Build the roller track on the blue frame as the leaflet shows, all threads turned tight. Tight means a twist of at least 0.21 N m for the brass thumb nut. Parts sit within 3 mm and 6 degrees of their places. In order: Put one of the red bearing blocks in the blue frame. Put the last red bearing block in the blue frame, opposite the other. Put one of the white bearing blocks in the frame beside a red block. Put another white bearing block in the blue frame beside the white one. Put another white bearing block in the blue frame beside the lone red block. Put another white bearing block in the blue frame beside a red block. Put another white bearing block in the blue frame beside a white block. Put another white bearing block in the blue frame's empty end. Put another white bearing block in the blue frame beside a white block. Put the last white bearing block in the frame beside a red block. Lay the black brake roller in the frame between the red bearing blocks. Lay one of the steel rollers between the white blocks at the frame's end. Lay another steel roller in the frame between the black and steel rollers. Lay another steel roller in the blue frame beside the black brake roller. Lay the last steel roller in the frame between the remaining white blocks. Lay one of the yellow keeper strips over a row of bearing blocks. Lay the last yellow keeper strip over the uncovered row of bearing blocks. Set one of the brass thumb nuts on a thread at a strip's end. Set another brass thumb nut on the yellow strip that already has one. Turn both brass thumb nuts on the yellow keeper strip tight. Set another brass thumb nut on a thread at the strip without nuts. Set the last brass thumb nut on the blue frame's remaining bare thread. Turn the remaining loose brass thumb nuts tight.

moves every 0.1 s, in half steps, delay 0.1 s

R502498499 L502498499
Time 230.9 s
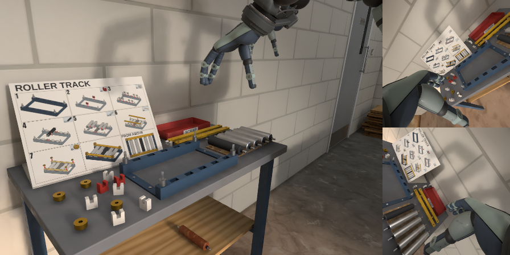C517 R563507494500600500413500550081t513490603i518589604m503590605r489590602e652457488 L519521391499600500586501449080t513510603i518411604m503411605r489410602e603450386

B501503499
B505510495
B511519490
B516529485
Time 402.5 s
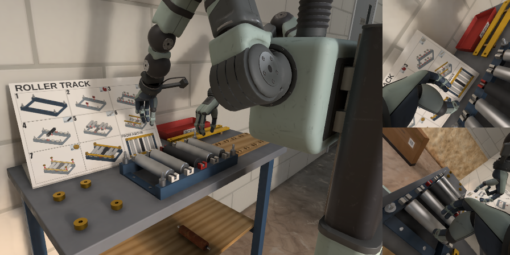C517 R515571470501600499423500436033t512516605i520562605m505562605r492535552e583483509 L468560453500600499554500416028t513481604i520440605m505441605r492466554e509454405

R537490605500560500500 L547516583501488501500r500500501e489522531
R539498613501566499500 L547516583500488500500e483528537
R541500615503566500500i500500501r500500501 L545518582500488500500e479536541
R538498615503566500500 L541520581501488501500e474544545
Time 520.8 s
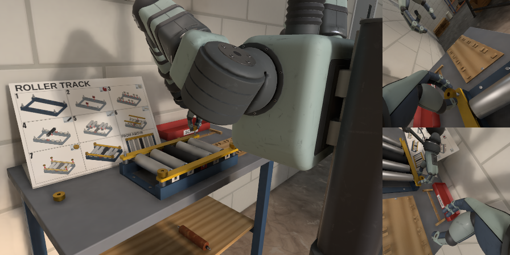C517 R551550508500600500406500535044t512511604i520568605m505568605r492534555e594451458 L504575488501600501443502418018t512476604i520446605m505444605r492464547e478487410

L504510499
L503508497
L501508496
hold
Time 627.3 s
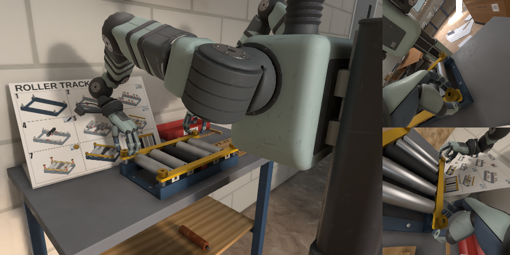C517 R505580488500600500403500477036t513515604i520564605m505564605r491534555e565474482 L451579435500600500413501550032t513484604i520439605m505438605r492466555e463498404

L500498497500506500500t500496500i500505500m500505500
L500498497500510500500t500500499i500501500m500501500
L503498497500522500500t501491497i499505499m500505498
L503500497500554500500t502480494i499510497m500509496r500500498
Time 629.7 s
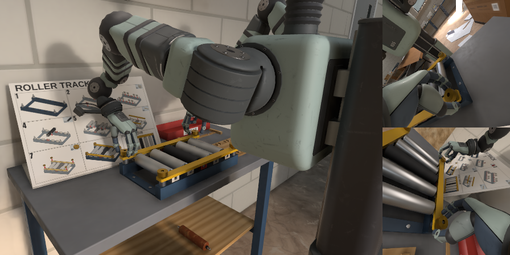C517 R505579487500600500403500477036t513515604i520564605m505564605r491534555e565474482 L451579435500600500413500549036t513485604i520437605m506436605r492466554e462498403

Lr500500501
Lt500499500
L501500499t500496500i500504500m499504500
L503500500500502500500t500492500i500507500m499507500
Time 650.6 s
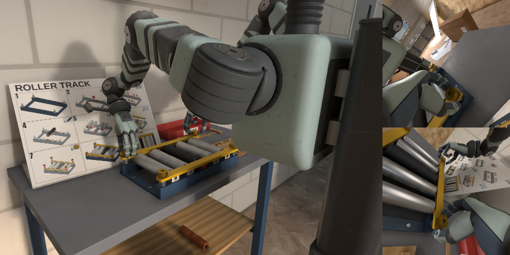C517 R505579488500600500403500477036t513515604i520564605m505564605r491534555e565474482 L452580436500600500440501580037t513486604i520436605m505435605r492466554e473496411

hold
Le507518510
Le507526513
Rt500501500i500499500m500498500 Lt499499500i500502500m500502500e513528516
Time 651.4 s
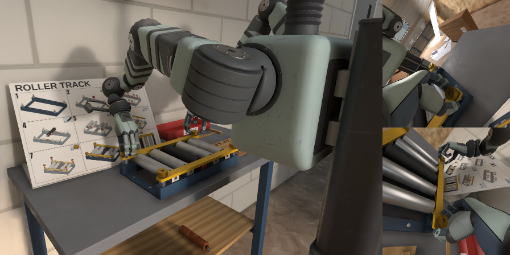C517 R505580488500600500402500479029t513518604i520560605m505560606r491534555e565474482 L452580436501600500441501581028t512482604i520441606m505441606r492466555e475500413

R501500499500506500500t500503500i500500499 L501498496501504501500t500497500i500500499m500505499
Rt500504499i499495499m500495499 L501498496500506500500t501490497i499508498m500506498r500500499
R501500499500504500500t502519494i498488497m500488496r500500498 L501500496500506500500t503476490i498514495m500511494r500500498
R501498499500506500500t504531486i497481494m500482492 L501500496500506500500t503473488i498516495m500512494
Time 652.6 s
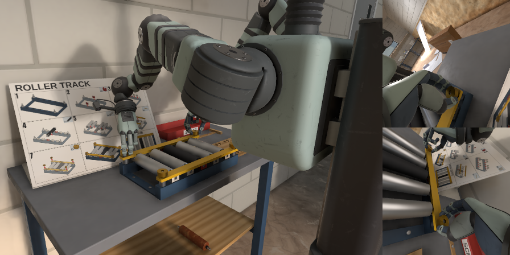C517 R505580487500600500400500509018t508526603i521554605m506559606r491534550e564471479 L452580436500600500467500594017t515476604i519444605m505448604r492466550e481497415

R503498503501526499500t510522492i497487496r500501498 L496498496500522500500t498473489i499517494m500509496
R501498504501526499500t511521492i496488496m499484494 L496498496500522500500t497475490i499516495m500508497
R501498504501526499500t512520493r500501499 L496498496501524501500t496476491m500507497r500499499
R501498504501526499500t512519493m500485494 L496498496501524501500t495477491i498515495m500506497
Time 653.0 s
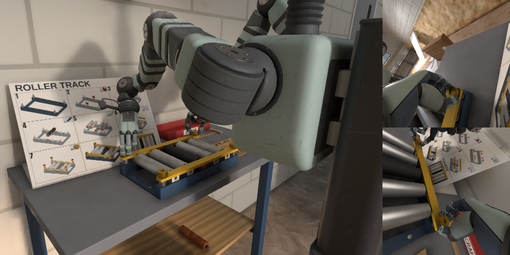C517 R505580487500600499403500525018t507526603i522554605m505559606r491535548e562470477 L452580436501600499482501598017t517476604i520444606m505449605r492465548e484495416

R501498504503526500500t513520493r500501499 L497498497500524500500t494478492i498514496
R504498504503526500500 L497498497500524500500t494479492i499514496m500505497r499499499
R504498504501526499500t514522491 L496498496501524501500
R503498500500526497500t513522491i497485495m499488495 L496498496501524501500t493478491i499515495
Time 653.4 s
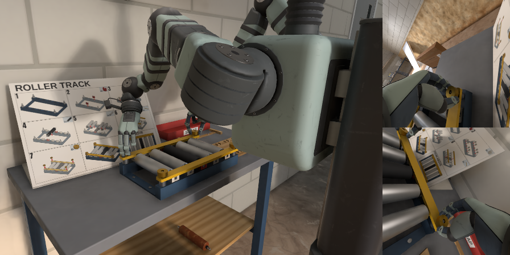C517 R505580488499600500408499539018t509525604i521555606m506557605r491536547e559469475 L453580436501600499496501600017t517476604i519443606m504449604r492464547e486493416

R503498497501526499500 L494498497501524501500t493476490i499517494m501507497e506500503
R503498497501526499500t513523491i496484494m499487495 L496498499500524500500t493475490i499518494
R503498497500518500500 L494498497500516500500t493473489i499519494m501508497
Rt515523490i496484494 L494498497501508501500t493473488m500508496
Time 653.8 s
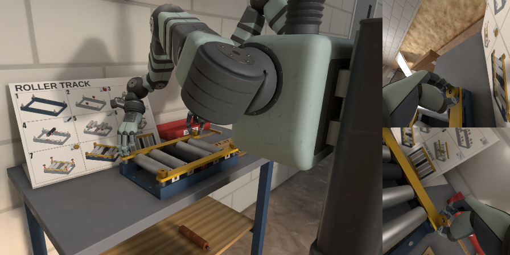C517 R505580488500600500416500554018t508525604i522555606m506557605r491536547e555467471 L453580436501600499512501599017t517476604i519442606m505449604r491464547e487492416

hold
Lt492474489i498518494m500507497
Rt517524490i496483494 Lt492476490i498517494m500506497
Le493512501
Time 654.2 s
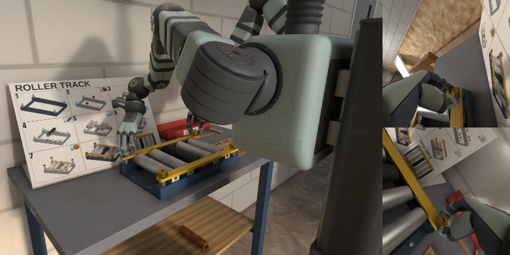C517 R505580488499600500417500556018t508526603i521556606m506557605r491536547e554467470 L453580436500600499514501599017t516476604i519442606m504449605r491464547e487491416

Lt492476490m501506497e489518503
Rt516524490 L496498499t492476490e486524503
Rt512522492i497485495m498488496 Lt496478491i499516495m500506497e489522503
Rt507510497i498493498m499494498 Lt496490497i500508498m500503499
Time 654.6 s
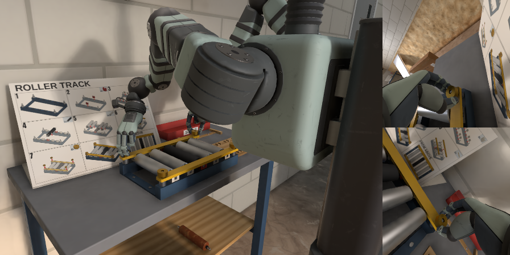C517 R505580488499600500417500556018t509525604i521556606m506557605r491536547e554467470 L453580436501600499514501599017t515476604i519442606m504449605r491464547e484495416

R503500497t501500500i500501500m501500500 L494500497t500501500i500501500m499500500
Rt500499500m501501500 Li500499500
Rt501499500 Lt499501500m500499500
Rt501499500i499500500m500500499 L496498499i500499500m501498500
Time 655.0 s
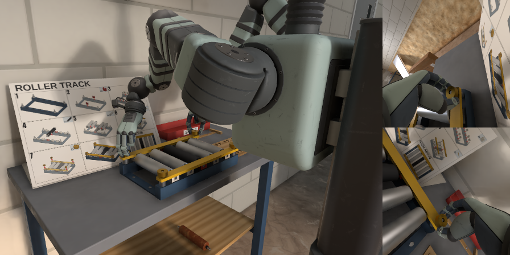C517 R505580488499600500418499557022t508524604i522558606m507559606r491536547e554467470 L452580435500600499515501599020t516478604i518441606m503448605r491464547e484495416

R500498497t501498500i499501500m500501500 Lt499501500i500499500m501498500
Rt502493500i499505499m500505499r500499501 Lt499505500i500495500m501493500r500501501
R500496497t503489501i499508499m499509500r500499504 L497496497t498510500i501491499m501487499r500501504
R500488497t503489501i499511499m499510500r500498505 L497488497t498510500i501491499m502483499
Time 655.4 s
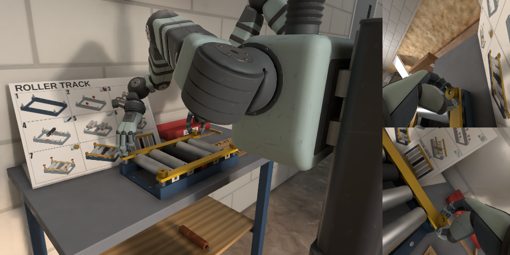C517 R505580488500600500418500557029t509520604i521561606m506562605r491535547e554467470 L452580436500600499515501599027t515480604i518437606m504443605r491464547e484495416

R500478497i499506500m499506500r500498505 L501478496i501495499m502488499r501501504
R504462499t502496500m500501500r500499505 L501462493500506500500i501500500m501496500r501501505
R511446503500498500500t501499500i500499500m500499500 L500446489500512500500m500502501
R537440514500494500500 L493446476500532500500r500501504
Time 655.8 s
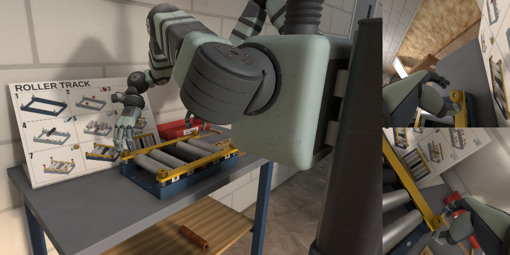C517 R506572488500600500418500557045t512511604i520569605m506568605r491533554e559462467 L451572435500600499520501598045t513489604i520432605m506431605r492466554e486489415

R566444527500490500500r500500501 L485458459501556499500
R590448537500486500500 L479468448501574499500
R603452541500484500500 L476474445500584500500
R603458541500482500500 L477478446500586500500
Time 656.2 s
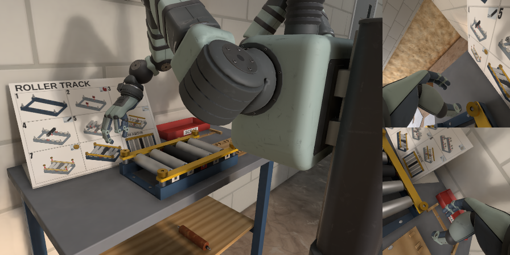C517 R523561496500600500413500549044t512511605i520568605m506568605r491533555e584456468 L447565426500600500564500577044t513489604i520432605m505432605r492467556e483472402

R598462538500484500500 L479480448501580499500e482440422
R589464536500486497500e545482463 L477480446501578499500e478446415
R582464534500486497500e483468452 L475480443501584499500
R571466531501488499500e462472462 L470478439501588499500
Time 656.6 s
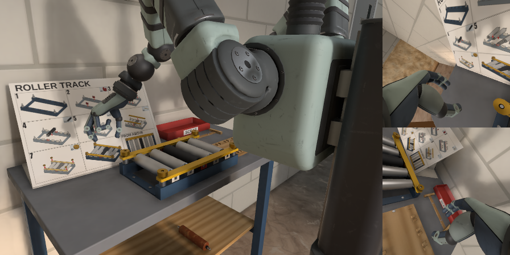C517 R541555503501600500409501540044t512511605i520568605m506568605r491533555e599455464 L443561417500600500594500534044t513489604i520432605m505432605r492467556e480462389

R551476520500492500500e472488483 L470478439501590499500
R533486513500496500500e482496496 L475476443501590499500
L479478448500586500500
L479480450500578500500
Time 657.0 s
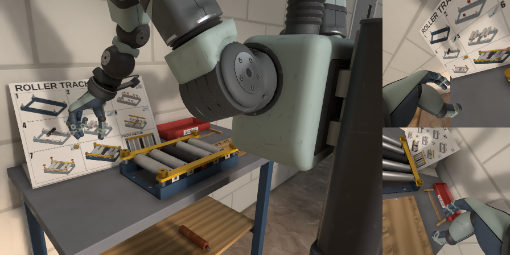C517 R551550508501600500406500535044t512511605i520568605m506568605r491533555e593451459 L437556405501600500596499471044t513489604i520432605m505432605r492467556e472455359

L486486463500556500500e471550357
L493492482500536500500e463564398
L496496490499526501500e441604409
L494494489500522500500e445618414
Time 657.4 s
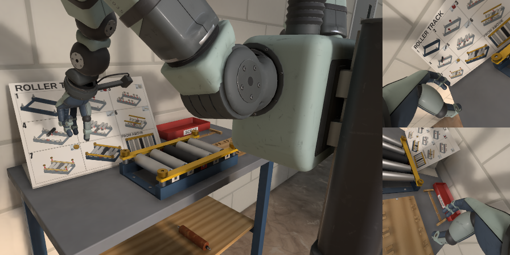C517 R551550508501600500406501535044t512511605i520568605m506568605r491533555e593451459 L434554398500600500577500436044t513489604i520432605m505432605r492467556e460471323

L493494482500520500500e466600432
L494492483500520500500e480580452
L496492484500522500500e485576465
L496492487500522500500e489570472
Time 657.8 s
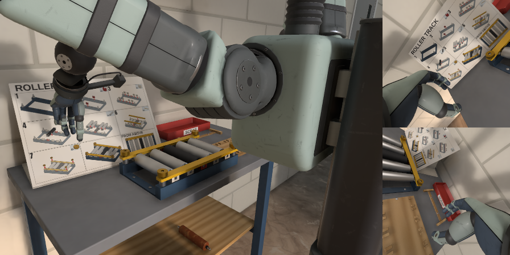C517 R550550508501600500406501535044t512511605i520568605m506568605r491533555e593451459 L433553395501600500567499425044t513489604i520432605m505432605r492467556e455491311

R503500500 L493490482500530500500e492584469
L487488470500548500500e497600466
L486486466500552500500e500584477
L490488473499540501500
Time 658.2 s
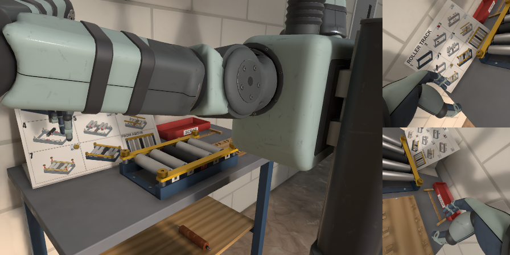C517 R551551508501600500406501535044t512511605i520568605m506568605r491533555e593451459 L430551390501600500546500411044t513489604i520432605m505432605r492467556e454506305

L496494484499522501500
hold
hold
hold
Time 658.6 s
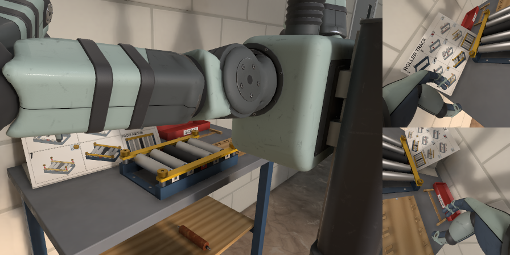C517 R550550508501600500406501535044t512511605i520568605m506568605r491533555e593451459 L429550388501600500533499406044t513489604i520432605m505432605r492467556e454512304

hold
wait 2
R504500501 L504496501
hold
L503498500
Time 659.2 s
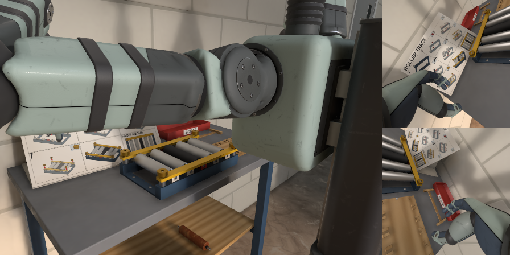C517 R551550508501600500406501535044t512511605i520568605m506568605r491533555e593451459 L429550388501600500533499406044t513489604i520432605m505432605r492467556e454512304

hold
hold
hold
hold
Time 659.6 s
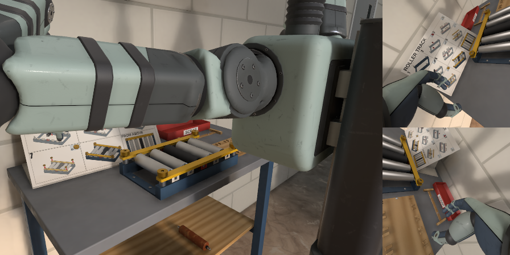C517 R551550508501600500406501535044t512511605i520568605m506568605r491533555e593451459 L429550388501600500533499406044t513489604i520432605m505432605r492467556e454512304

hold
hold
hold
hold
